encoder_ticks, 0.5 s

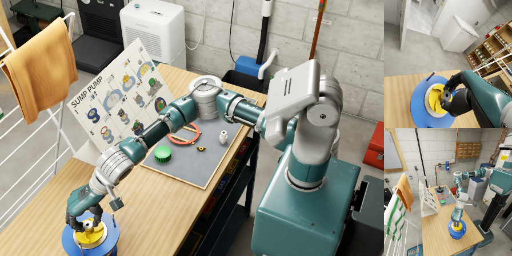R joints 83 19 -93 92 61 -54 37, 564 125 148, 0 -1 -100, 72 69 -1, 20, tips 17 30 124, 23 65 125, 6 65 125, -10 41 57, -22 40 52. Torso joints 758. Base. Camera -15 619 1194, 33 -64 -70, -89 -45 -1
2990,2261,991,3091,2745,1430,2472,20,17,30,124,23,65,125,6,65,125,-10,41,57,-22,40,52,758,0,0,2048

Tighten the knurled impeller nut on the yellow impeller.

2969,2092,1007,3032,2555,968,3183,5,16,40,122,23,58,124,6,58,123,-11,42,56,-21,41,51,757,0,0,2048
